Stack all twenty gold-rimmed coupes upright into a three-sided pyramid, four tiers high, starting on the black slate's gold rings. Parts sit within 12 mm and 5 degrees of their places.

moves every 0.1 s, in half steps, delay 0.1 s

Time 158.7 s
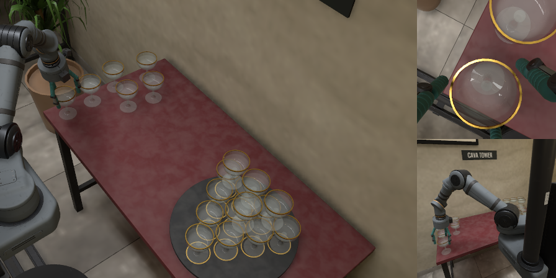C548 R381825589503598517594491532102e374717530

R500500500500500500475
hold
hold
hold
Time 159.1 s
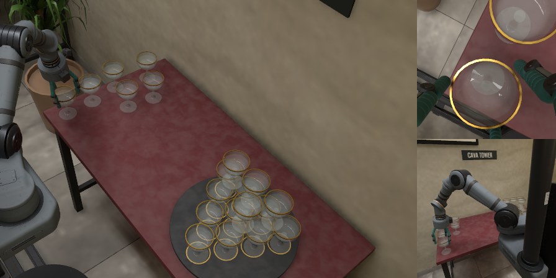C548 R381825589503598518594491532091e374717530

hold
hold
hold
hold
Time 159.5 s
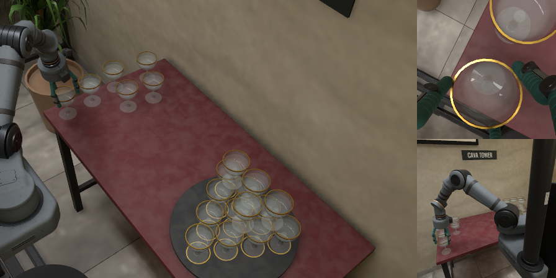C548 R381825589503598518594491532090e374717530

R500498500
R502478500
R506452496
R523436481
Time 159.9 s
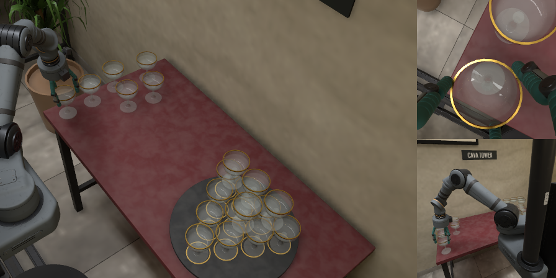C548 R382820589504598517594491532090e374715528

R547436464
R568448447498504500500
R580464437498506500500
R584476433498510500500
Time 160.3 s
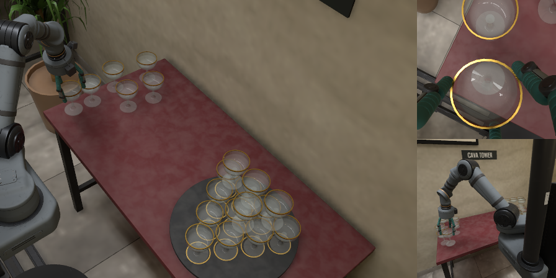C548 R395809579504598518595491530090e380705518

R586480433498512500500
R586482431498512500500
R588484431498512500500
R586484431498514500500
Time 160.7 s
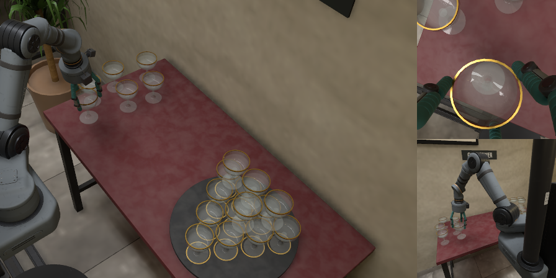C548 R413805564505598518597491521090e389698508

R586484431498514500500
R586484433498514498500
R586484433498514500500
R586484431498512500500
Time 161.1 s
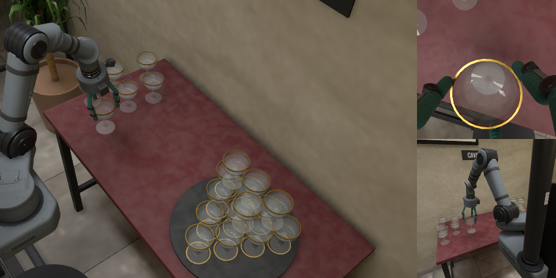C548 R431802549507598516599491511090e397695499

R588484431500512500500
R586484431500514500500
R584482433498514500500
R584484433498514498500
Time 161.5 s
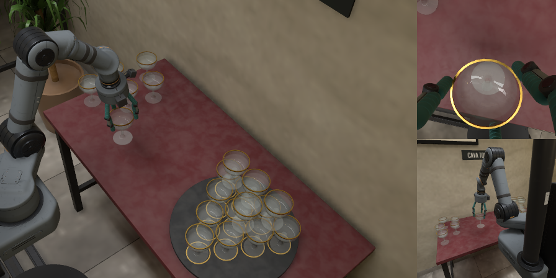C548 R447799535508598516600492503090e403693493

R586484433498514498500
R586484431500512500500
R586484431500512500500
R586484431500514500500
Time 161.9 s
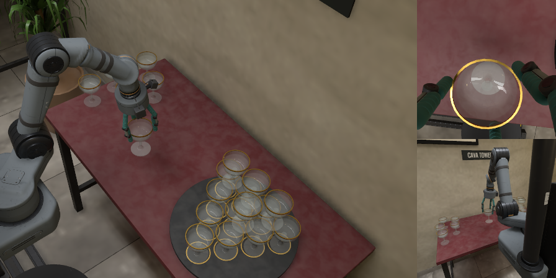C548 R465795521509598515599492494090e412693487

R586482433500514498500
R586484433500514498500
R586484431498512498500
R586484431500512500500e553514478
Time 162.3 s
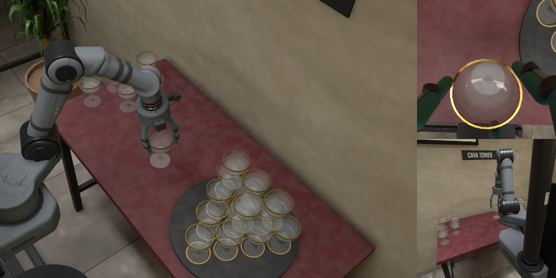C548 R485791504511598513598491483090e426694480

R586484433500514500500e555516476
R584484433500514498500
R586484433500514498500
R586484431500512498500
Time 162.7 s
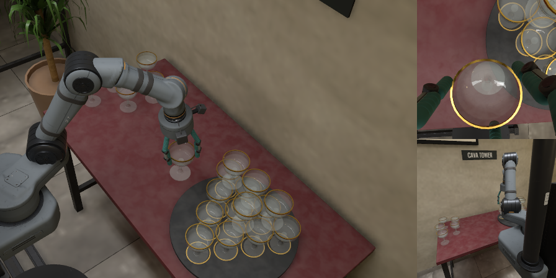C548 R501788491512598512596492474090e436697475

R586484433500512498500
R584484433500512498500
R584486433500508498500
R578492439500506498500
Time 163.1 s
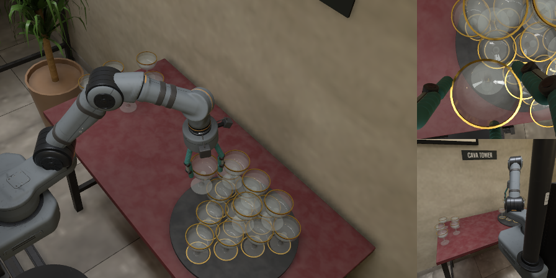C548 R522785474513599511594492466090e454703465

R568500447
R545512464
R525518479
R510514494
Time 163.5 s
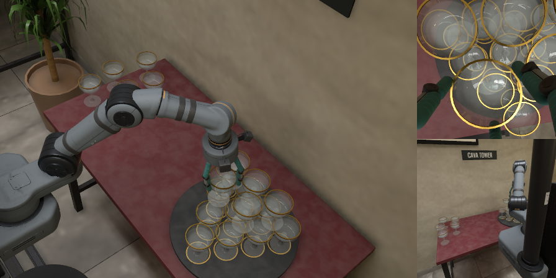C548 R532787465513599511593492464090e464708459

hold
hold
hold
R508510504502500500500
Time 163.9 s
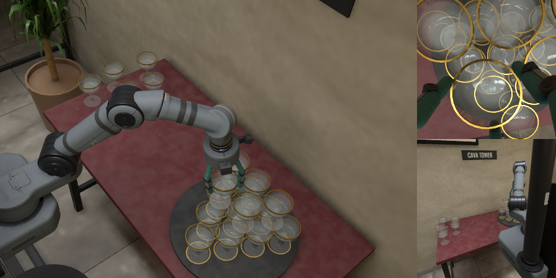C548 R532787465514598511593491464090e464709459

R514522505
R514526505502500500500
R510520504502500498500
R504512502
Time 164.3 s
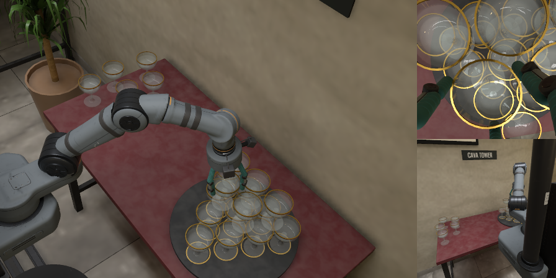C548 R535792466514598512593491464090e467711459

R500508500
hold
hold
hold
R498502500500500500510
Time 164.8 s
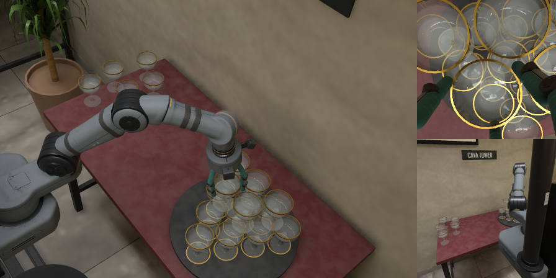C548 R535793466515598512593491464090e467711459

R500502500500500500508
R500502500
hold
R498486498
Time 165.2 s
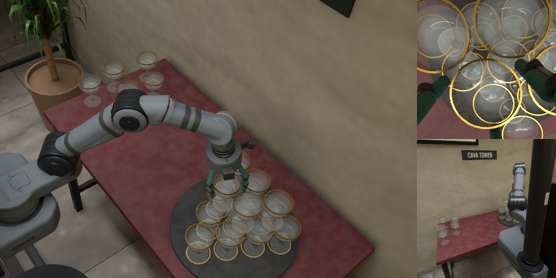C548 R535794466515598512593491464098e467712459

R494462496
R484442503
R467430521
R450444548500498500500
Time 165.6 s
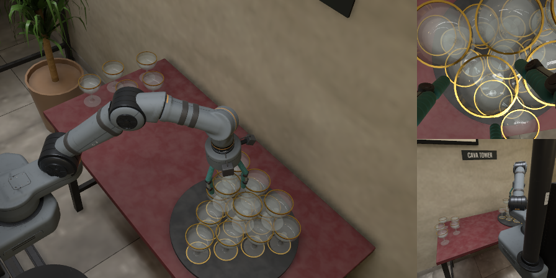C548 R534787466515598512593491464098e464709459

R437474572500496500500
R433502589502494500500
R433518592502494500500
R435524590502492500500
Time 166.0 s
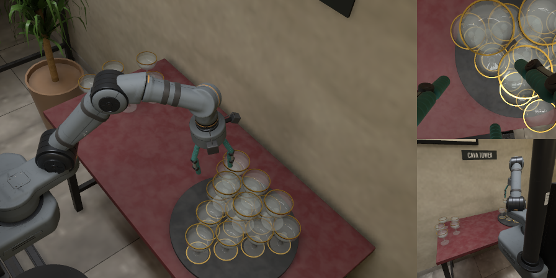C548 R520780483516598514594490467098e449701470

R435526590502492498500
R435526590502492498500
R435524590502492498500
R435524590502492498500
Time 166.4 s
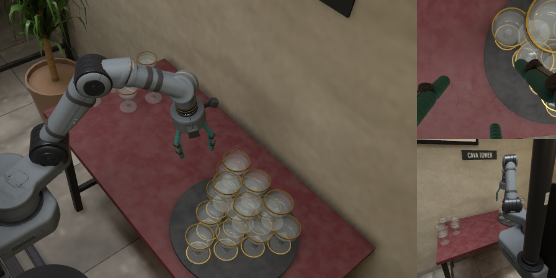C548 R506786502516597516595489472098e438699479

R435524590504492498500
R435526590504492498500
R435526590504492498500
R433526591502492498500
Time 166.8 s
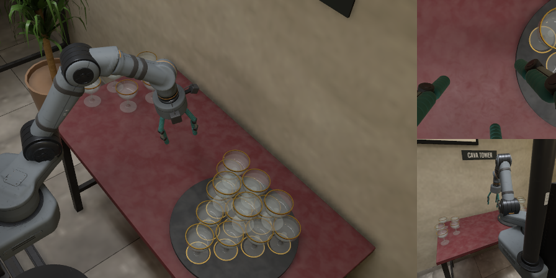C548 R494791520517597519596488477098e431698486

R435524592502492498500
R435524590504492498500
R435526590504492498500
R435524590504492498500
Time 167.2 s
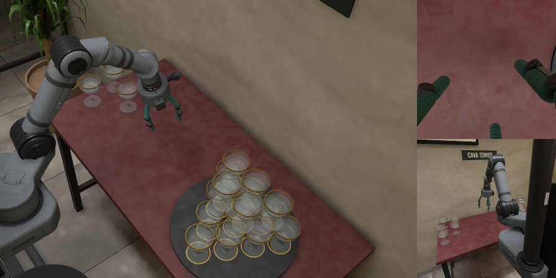C548 R479797542517596522598486483098e422700498

R435524592504490498500
R435524592504490498500
R435526590504492498500
R433526591504492498500
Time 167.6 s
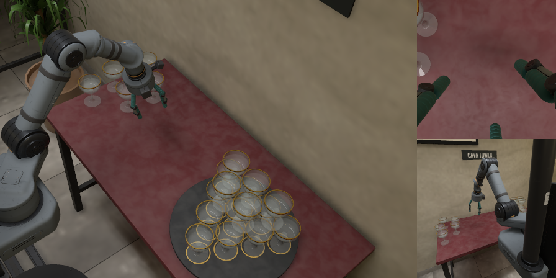C548 R467802559517595524598485488098e417703506

R435526590504492498500
R435524590504492498500
R435524590506494498500
R437524586504494498500
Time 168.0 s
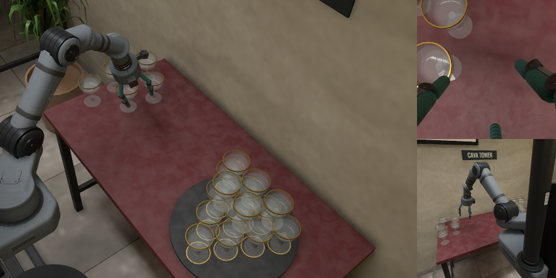C548 R451808582517595527599484494098e409711520

R443522578
R454518564
R468514547
R481508529504500500500
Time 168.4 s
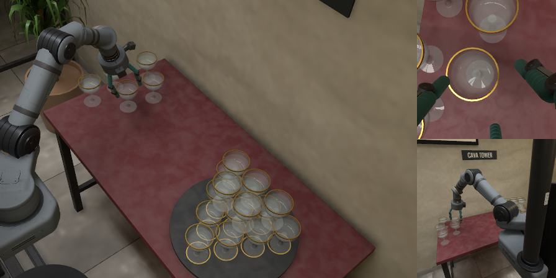C548 R441812596517594528599483496098e405718528

R492502512
hold
hold
hold
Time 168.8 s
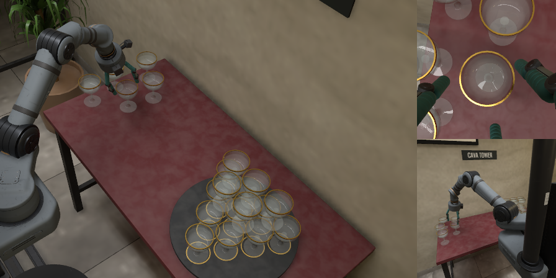C548 R439813600517594529598483496098e404720529

R504524506500500500504
R511544514
R513550516
R511544514
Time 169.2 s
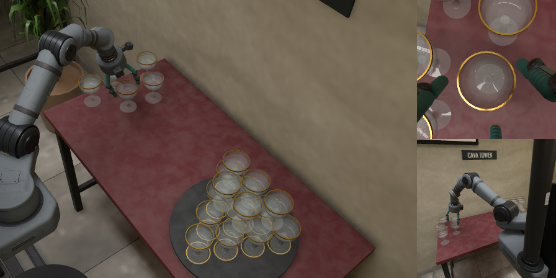C548 R440819602517594529599483496102e406725533

R506530510
R504520506
R502510502
R500504500
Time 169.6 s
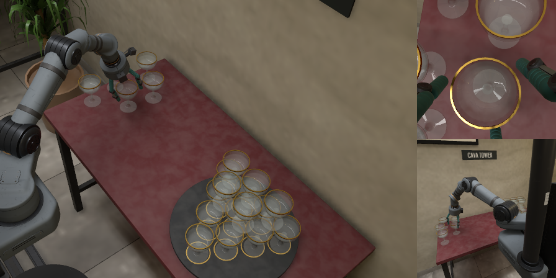C548 R441826603517594529599483496102e407729535

hold
hold
R500500500500500500475
hold
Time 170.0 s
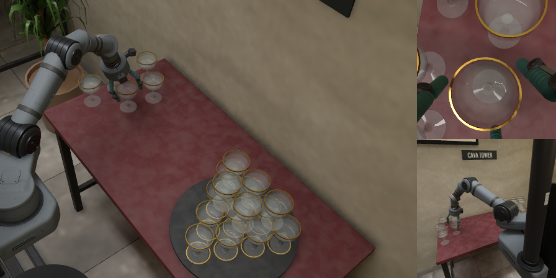C548 R441826603517594530598483495102e407729534

hold
hold
hold
hold
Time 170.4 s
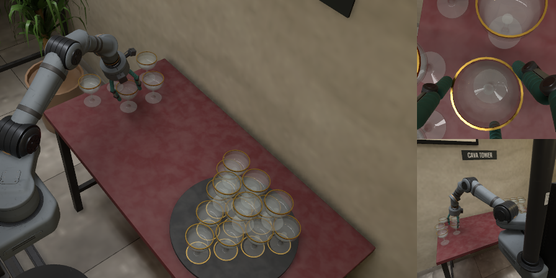C548 R441825603517594530599483495091e407729534

hold
hold
R500496500
R502476500
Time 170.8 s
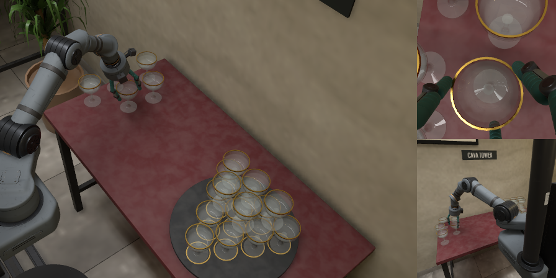C548 R441825603517594530599483495091e407729534

R504452496
R513436472
R526434443
R537446421500502500500
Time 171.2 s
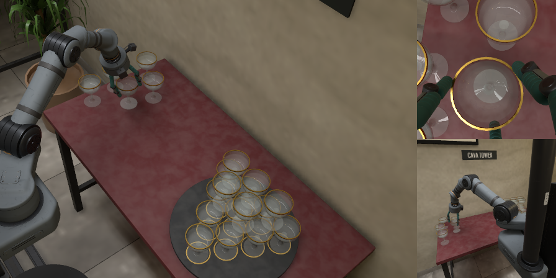C548 R443815599518594530598483496091e407719528

R543462406498504500500
R546474400498506500500
R548480398498506500500
R548482398498506502500
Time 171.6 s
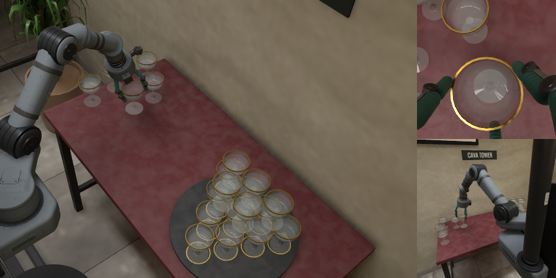C548 R451808582519594530598483493091e409710518

R548482398498508502500
R548482398498508500500
R546482398498508500500
R548482396498508500500
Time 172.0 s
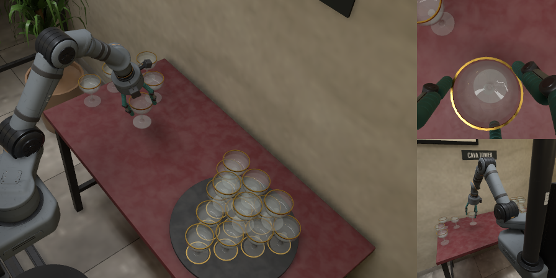C548 R461804560520594529598483488091e412702505

R548484396498508500500
R548484398498508502500
R548482398498508502500
R548482398498506500500
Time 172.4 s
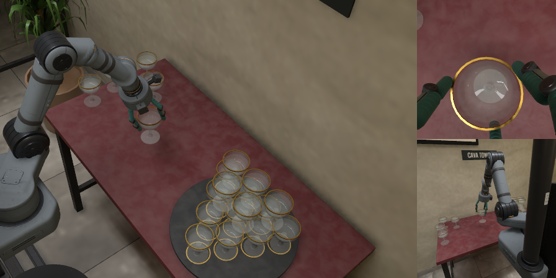C548 R472800536521594527597483482091e416695490

R548484398498506500500
R546484398498508500500
R546484398498508500500e515496461
R546482398500508500500e517498463
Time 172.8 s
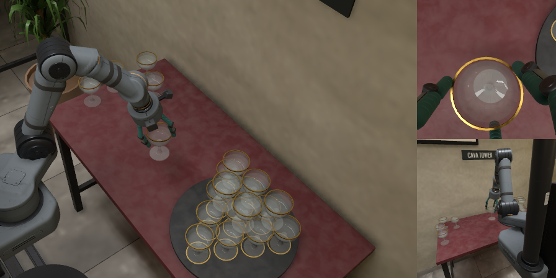C548 R480797516523594526596483478091e418693482

R546482398500508500500
R548482398498508500500
R548484398498508500500
R546484400498508500500
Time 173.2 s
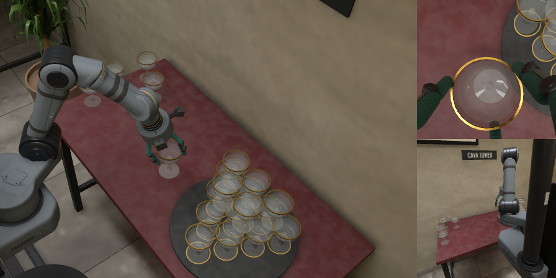C548 R491793492524594525595483472091e424693471

R544482400500508500500
R546482398500508500500
R548484398500508500500
R548484400500508500500
